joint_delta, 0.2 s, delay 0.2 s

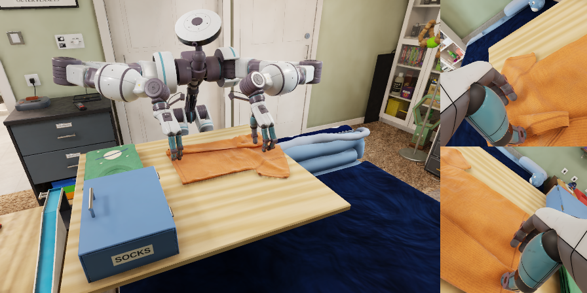R joints -25 115 63 124 65 -63 65, 706 -262 893, 1 0 -100, 100 3 1, 56, tips 21 20 154, 29 96 155, 6 96 154. L joints 129 41 -88 113 57 -85 80, 771 85 894, 0 -1 -100, -99 -13 1, 56, tips 21 -20 153, 30 -96 155, 6 -97 154. Torso joints 268. Base. Camera 1668 -394 1407, -84 28 -46, 33 94 -2

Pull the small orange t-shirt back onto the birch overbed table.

R505502503494510502495532t500483500i500517500m500517500 L499494505471504512474533t500518500i500482500m500483501 B500500500
